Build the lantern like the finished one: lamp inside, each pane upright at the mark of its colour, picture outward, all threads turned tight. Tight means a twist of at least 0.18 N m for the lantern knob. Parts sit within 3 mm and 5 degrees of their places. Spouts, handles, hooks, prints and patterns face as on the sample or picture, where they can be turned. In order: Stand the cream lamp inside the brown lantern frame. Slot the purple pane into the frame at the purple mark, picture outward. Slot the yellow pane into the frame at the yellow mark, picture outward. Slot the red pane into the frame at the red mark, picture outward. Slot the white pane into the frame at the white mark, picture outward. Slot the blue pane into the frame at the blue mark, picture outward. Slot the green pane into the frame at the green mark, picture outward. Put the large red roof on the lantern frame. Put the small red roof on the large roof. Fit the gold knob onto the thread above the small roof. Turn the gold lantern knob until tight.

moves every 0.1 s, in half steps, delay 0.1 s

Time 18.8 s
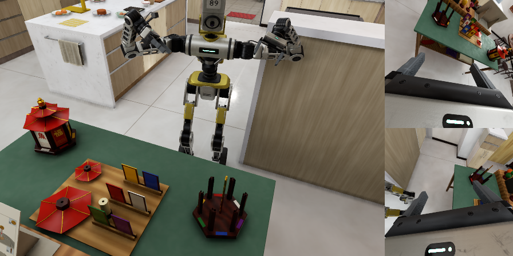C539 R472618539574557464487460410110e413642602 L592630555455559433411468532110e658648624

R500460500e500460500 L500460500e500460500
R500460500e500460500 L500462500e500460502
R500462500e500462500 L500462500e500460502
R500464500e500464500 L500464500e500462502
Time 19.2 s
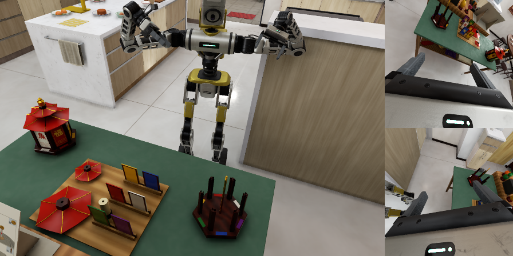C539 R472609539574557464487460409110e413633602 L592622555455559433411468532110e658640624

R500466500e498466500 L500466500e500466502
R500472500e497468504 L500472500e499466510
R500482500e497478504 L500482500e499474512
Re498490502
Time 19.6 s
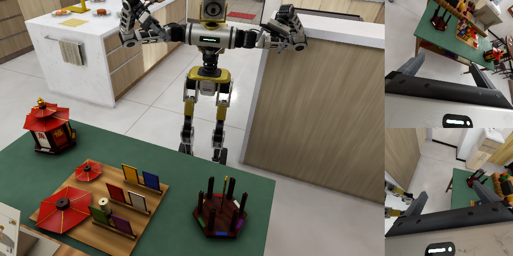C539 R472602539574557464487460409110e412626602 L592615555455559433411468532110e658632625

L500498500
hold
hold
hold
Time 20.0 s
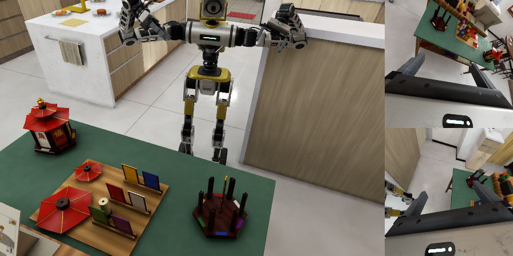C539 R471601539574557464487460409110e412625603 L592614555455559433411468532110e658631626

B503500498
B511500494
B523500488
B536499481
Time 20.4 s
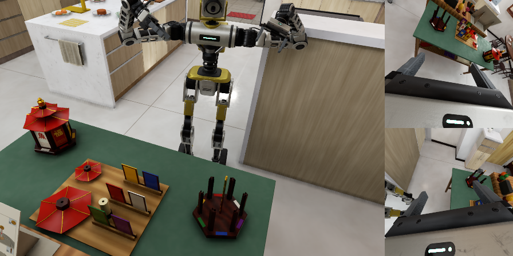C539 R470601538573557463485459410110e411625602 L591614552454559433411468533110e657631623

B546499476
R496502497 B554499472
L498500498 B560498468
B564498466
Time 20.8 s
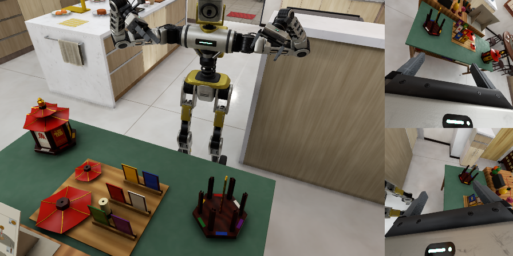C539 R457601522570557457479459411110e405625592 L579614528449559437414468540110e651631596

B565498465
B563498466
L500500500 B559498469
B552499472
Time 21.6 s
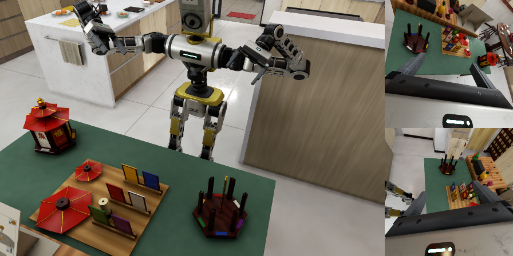C539 R424602491562557446464460416110e383625568 L544614476439559447422468554110e626631527

R504496503 L505498505 B503500503
B503500513
B508500524
R500502496 B513501536
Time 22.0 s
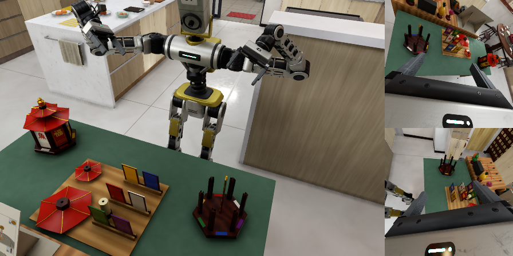C539 R426601489563557447466460415110e383624565 L547614476440559445421468552110e627631528

B516501546
L504500500 B519501554
R502500500 B522501562
B524501568
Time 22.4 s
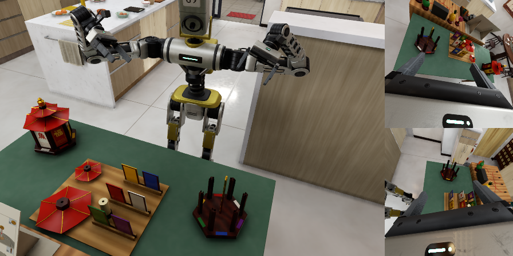C539 R437601471570557457478460411110e384625543 L559614476449559437414468540110e630631538

B525502573
B526502577
B527502579
B527502579
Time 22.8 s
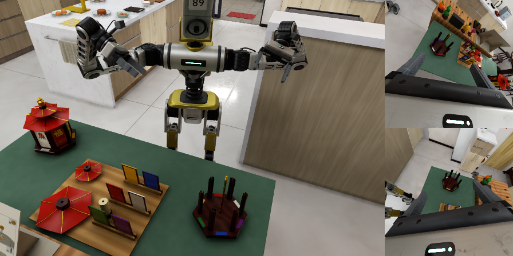C539 R460601447578557474499460408110e391625506 L577614479464559427407468520110e633631555

B526502577
B525502574
B524502570
B522501564
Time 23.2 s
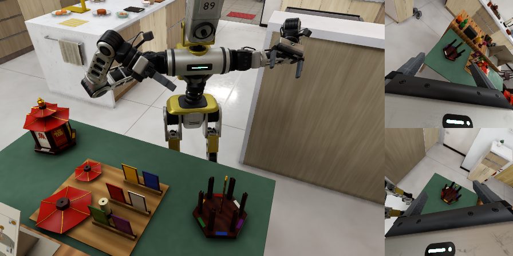C539 R488601428582557493520460411110e407625470 L595614487482559421405468498110e631631573

B519501557
B516501548
B513500538
B509500528
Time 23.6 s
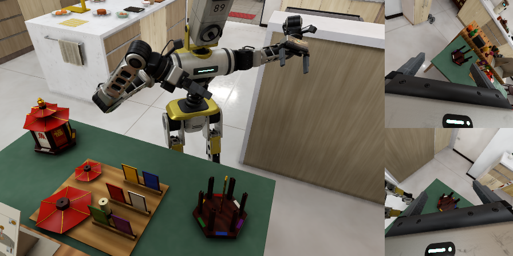C539 R510601420582557506534460415110e425625446 L606614494495559419407468483110e627631587

R496500500 L498500498 B506500517
R496500500 L498500498
hold
hold
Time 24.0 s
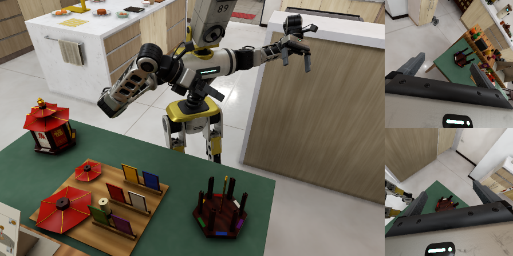C539 R516601418582557509538460417110e431625439 L609614496498559419408468479110e626631591

hold
hold
R496504499500504500500
R490510497502508500500
R481520494504514500500
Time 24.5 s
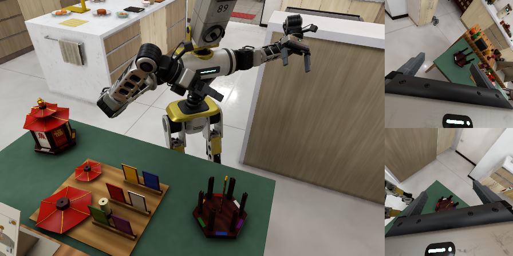C539 R515602418582557508536460416110e430625440 L608614496498559419408468479110e626631591

R475528491506522497495
R466536488508528497500
R458544487508532499497
R456548485508536499500
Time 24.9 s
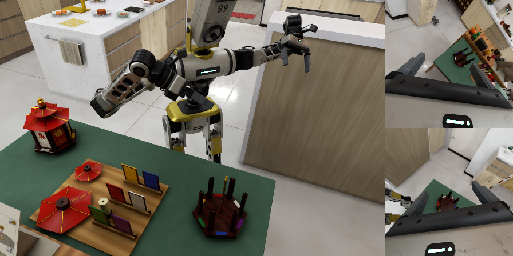C539 R510607416583555498523463410105e422629444 L608614496498559419408468479110e626631591

R456548485510536497500
R454546486510536497500
R454548486510536499495
R454548486510536499500
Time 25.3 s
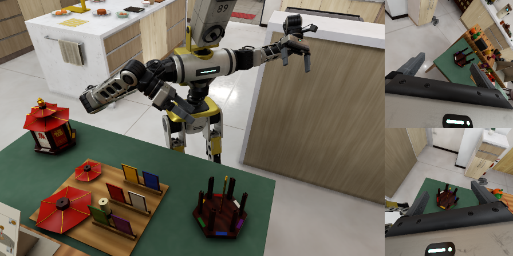C539 R500618412581555479497469405102e408632455 L608614496498559419408468479110e626631591

R454548486510536497500
R454548486508536497500
R452548488508536499495
R452548488510536499500
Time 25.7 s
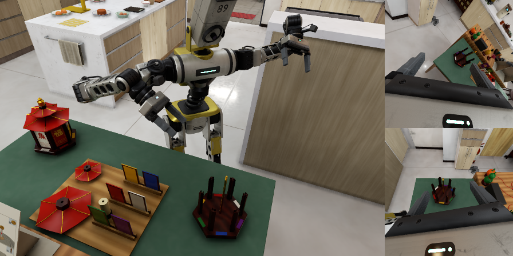C539 R490628409574555462470476408097e397630469 L608614496498559419408468479110e626631591

R452548486510536497500
R452550486510536497500
R452550488508534499495
R450548488508534499500
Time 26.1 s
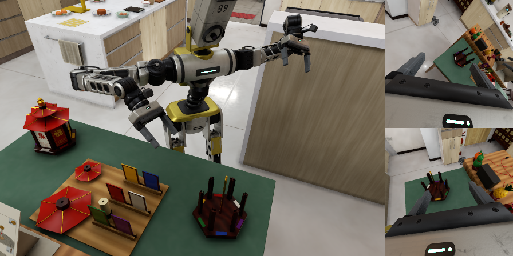C539 R480639406563557447446483418092e391624481 L608614496498559419408468479110e626631591

R450548488510536499497
R450550488510538497500
R450550488510536497500
R450548488510536499500
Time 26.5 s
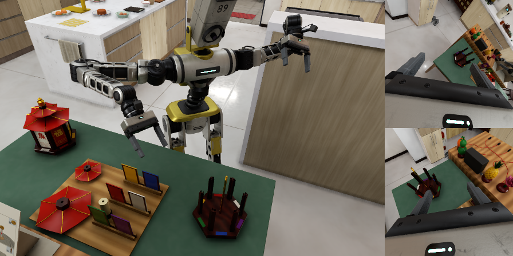C539 R469649404548560436426489434084e390619488 L608614496498559419408468479110e626631591

R450548490510536499495
R450550490510536497500
R448550490510538497500
R448550490508538499500
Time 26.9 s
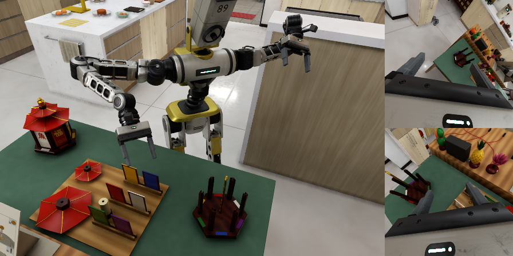C539 R458660401531564430411494455079e389618490 L608614496498559419408468479110e626631591

R451548492508536499495
R449548492510536497500
R449550492510538497497
R451550492510538497500
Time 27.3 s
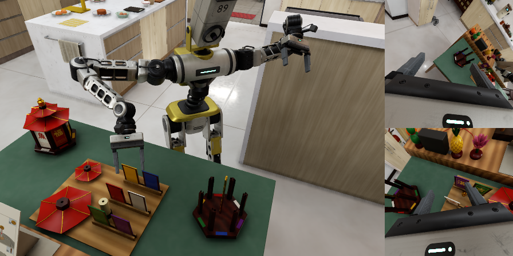C539 R447671400513569428402498481074e390618489 L608614496498559419408468479110e626631591

R451550494510536499500
R451550494510536499500
R449550494510536499495
R451550496508536497500
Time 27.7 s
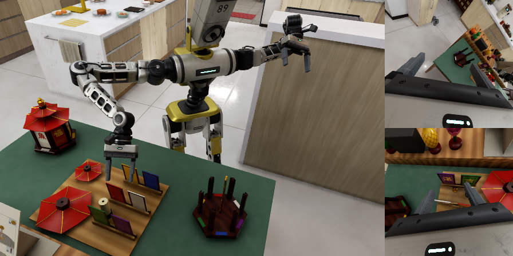C539 R436682398495574433400500508071e390622484 L608614496498559419408468479110e626631591

R451550496508536497500
R453550496510536499500
R455550497510534499496
R461546497508530497500
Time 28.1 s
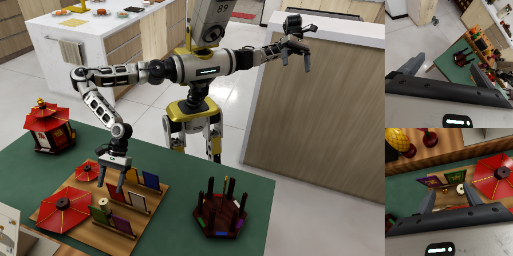C539 R426693397479578441406501535066e392626480 L608614496498559419408468479110e626631591

R469540498506524497500
R482532500
R490522499
R496512499
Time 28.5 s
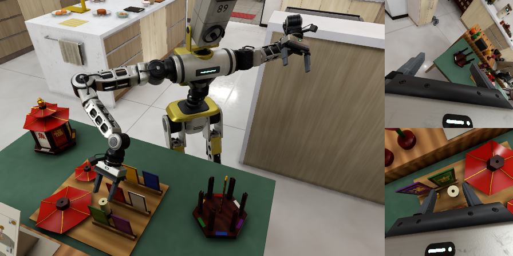C539 R419702396471581449413500550062e393629476 L608614496498559419408468479110e626631591

R500504500
hold
hold
R500502504
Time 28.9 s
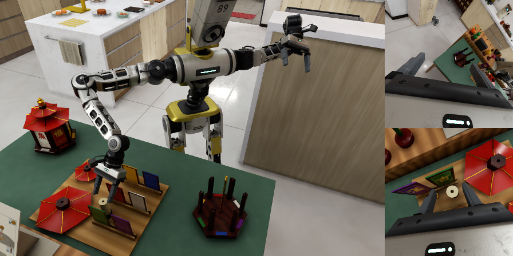C539 R419703396471581449413500550062e393630476 L608614496498559419408468479110e626631591

R499506508
R497518508
R496530502
R496536497
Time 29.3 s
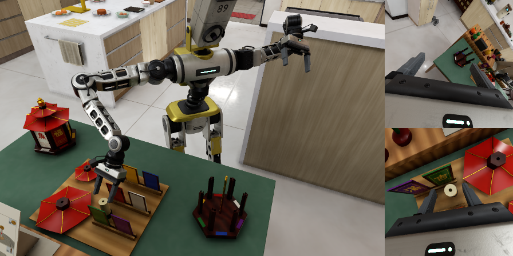C539 R418706398471581449413500550062e393630476 L608614496498559419408468479110e626631591

R495536495
R495526495
R500516496
R500508498500502500500
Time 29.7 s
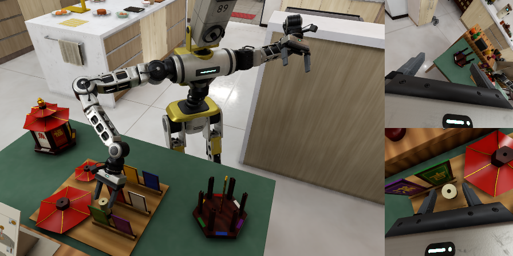C539 R417712396471581449413500550062e394633474 L608614496498559419408468479110e626631591

hold
R500500500
R500500500500500500464
hold
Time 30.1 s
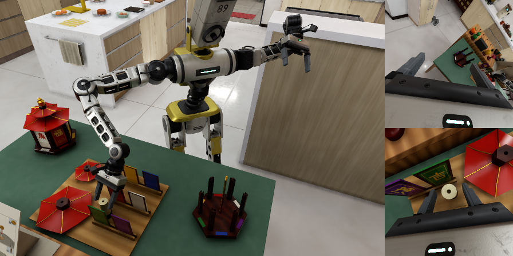C539 R417713396470581449414500551059e395633474 L608614496498559419408468479110e626631591

hold
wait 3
R500492500
R500480500500498500500
R506458497500492500500
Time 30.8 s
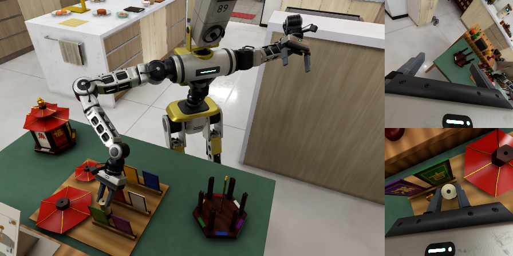C539 R417713396470581449414500550033e394633474 L608614496498559419408468479110e626631591

R515444494500484500500
R543436487500476500500
R566436480500468500500
R583440474500466500500
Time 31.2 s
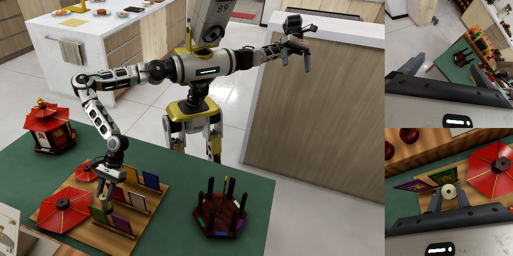C539 R422702395476581446409500541033e393629477 L608614496498559419408468479110e626631591

R589446473500466500500
R589448473500466500500
R592448475500466500500
R594448476500466500500e525520459
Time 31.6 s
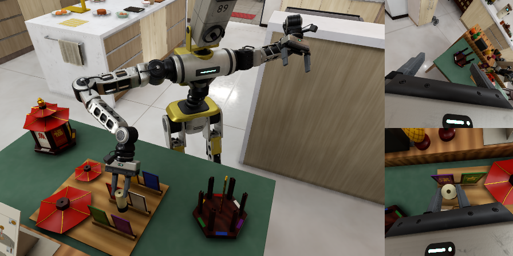C539 R440689390490581442401500516033e395633472 L608614496498559419408468479110e626631591

R594448480500466500500e529512456
R593448485498466500500
R594450490500466500500
R594450494500466500500
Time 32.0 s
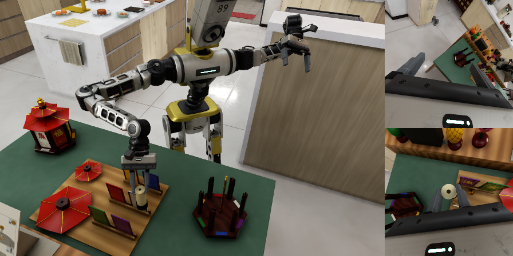C539 R461678385505581441400499490033e402636463 L608614496498559419408468479110e626631591

R595448498500466498500
R595448502500466498500
R594446507500466500500
R594448511500466500500
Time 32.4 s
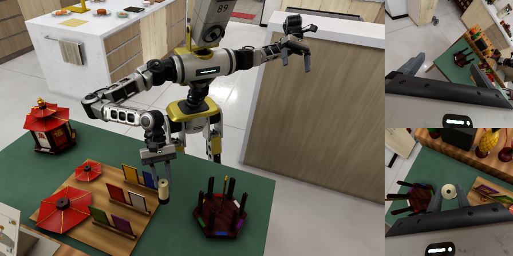C539 R481667385520581445406500465033e411638453 L608614496498559419408468479110e626631591

R594448513500466500500
R593448519500466500500
R591448523500466498500
R590450525500468498500
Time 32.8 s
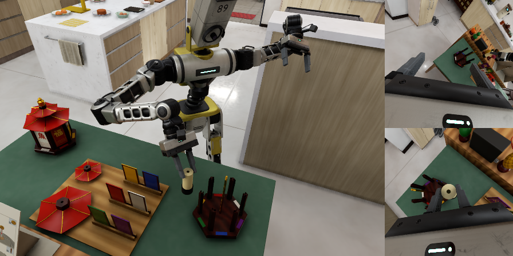C539 R502656388533581452418499443033e423637444 L608614496498559419408468479110e626631591

R590450527500468500500
R592454531500466500500
R590466531500466500500
R576488527500472498500
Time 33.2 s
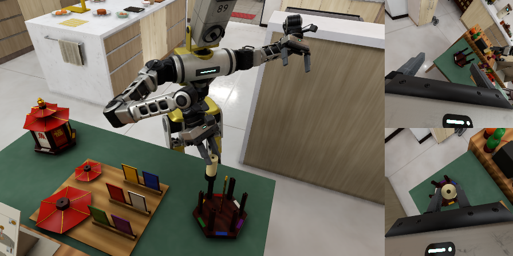C539 R521645394544581462435500424033e437634437 L608614496498559419408468479110e626631591

R557510521500480498500
R532522512500488500500
R510522503
R500514500
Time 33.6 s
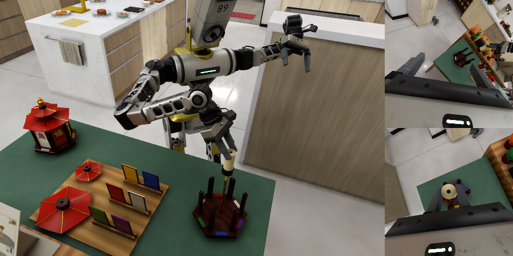C539 R534646399550581470448500415033e445634435 L608614496498559419408468479110e626631591

hold
R500500500
hold
R500500500
R498506498
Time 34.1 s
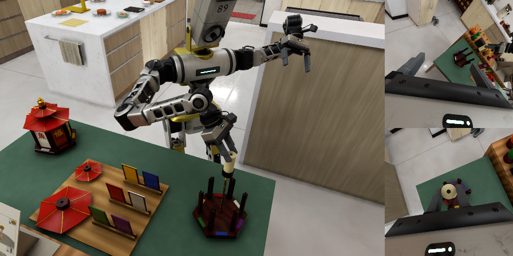C539 R534647399550581470448500414033e445635435 L608614496498559419408468479110e626631591

R496512499500500498500
R498518498
R498518498
R498518498
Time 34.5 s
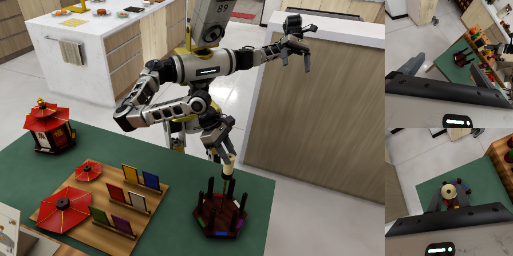C539 R534650398550581470448500414033e444636435 L608614496498559419408468479110e626631591

R500522500
R500532500
R500544500
R500556500e483522508
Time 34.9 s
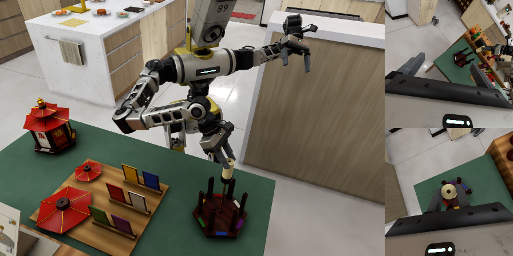C539 R534656398550581470448500415033e443639436 L608614496498559419408468479110e626631591

R500566500e487522508
R498570500
R500572500
R500570500
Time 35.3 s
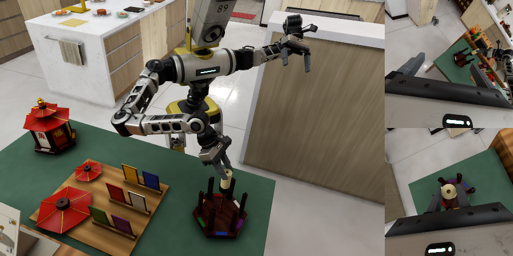C539 R534671398550581470448500414033e440644437 L608614496498559419408468479110e626631591

R500570500
R500570500
R500570500
R500570500
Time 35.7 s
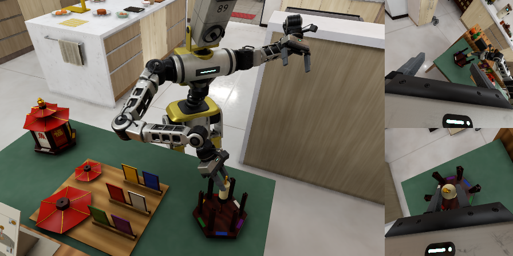C539 R534686398550581470448500414033e439651440 L608614496498559419408468479110e626631591

R500568500
R500564500
R498560500
R498544500
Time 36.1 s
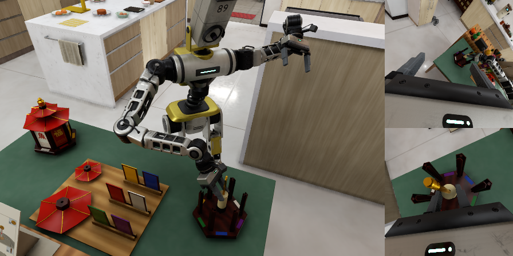C539 R534701398550581470448500414033e439657442 L608614496498559419408468479110e626631591

R498530500
R500520500
R500516500
R500508500
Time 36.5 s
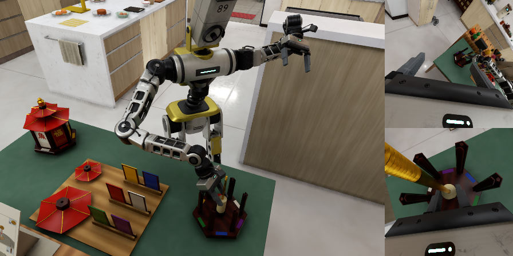C539 R533707398550581470448500414033e439660443 L608614496498559419408468479110e626631591

hold
hold
R500502500500500500514
hold
hold
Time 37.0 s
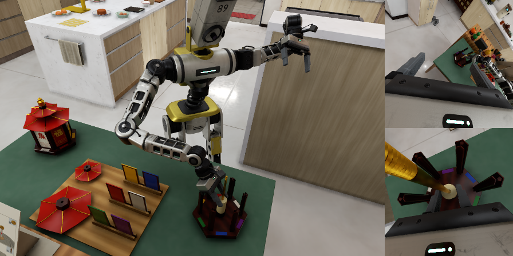C539 R533708398550581470448500414047e439661443 L608614496498559419408468479110e626631591

hold
R498496502
R495488505
R487476508
R479462511
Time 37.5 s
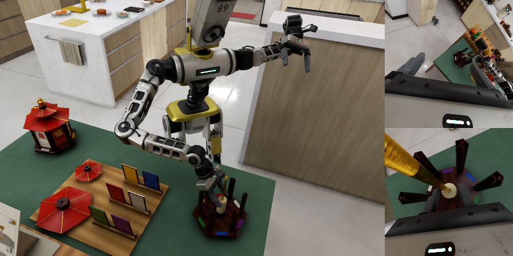C539 R533707399550581470448500414047e439660443 L608614496498559419408468479110e626631591

R474452515
R472448518
R463448513500498500500
R448446500500496500500
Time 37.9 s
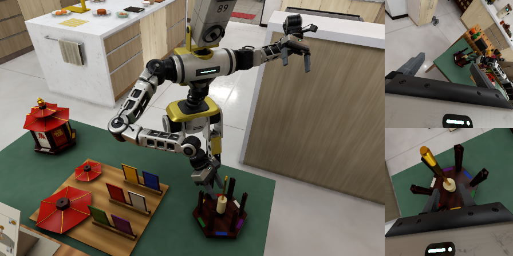C539 R528697402551581469448500414047e432656444 L608614496498559419408468479110e626631591

R433456480500494502497
R424478457502494502500
R420494441502494500497
R420502437500494500500
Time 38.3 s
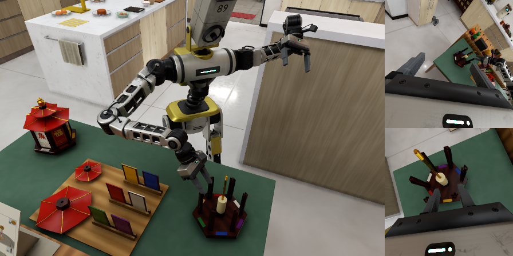C539 R512688396551581472452500412042e421649448 L608614496498559419408468479110e626631591

R416504440500494500500
R415506446500494500500
R410506453500494502496
R406506459500494502500
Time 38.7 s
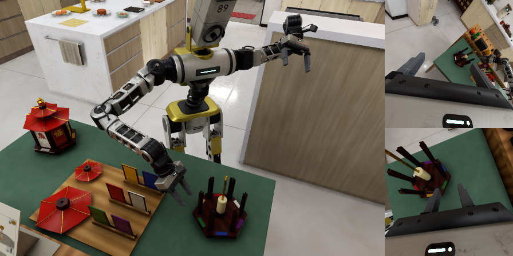C539 R496689385553581474455500411042e416648450 L608614496498559419408468479110e626631591

R403504466
R400504474500496500500
R399504482500494502497
R400504490498494502500
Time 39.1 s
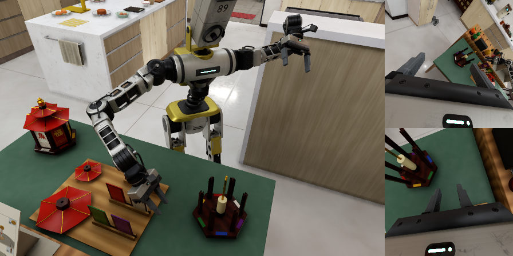C539 R475690377553581476458501409038e412646454 L608614496498559419408468479110e626631591

R399506496498494502500
R400508502500494500500
R410510505500496500500
R424514505500496502500
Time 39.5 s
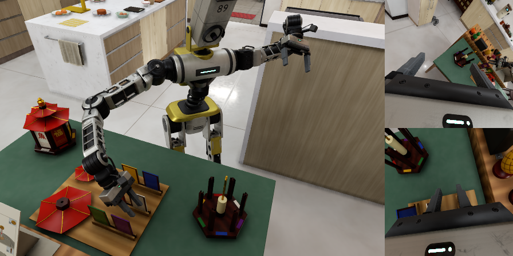C539 R453691376553582478463500407035e407644458 L608614496498559419408468479110e626631591

R446516505500496502497
R472518501
R490516499
R498508500
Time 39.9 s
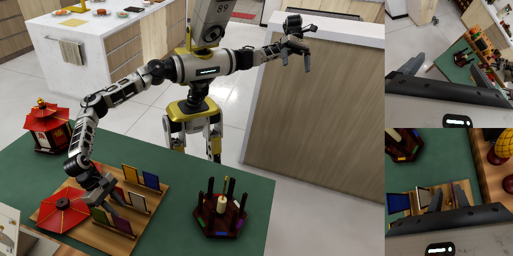C539 R441694377554582479465500406032e405643460 L608614496498559419408468479110e626631591

hold
hold
hold
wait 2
R502506500
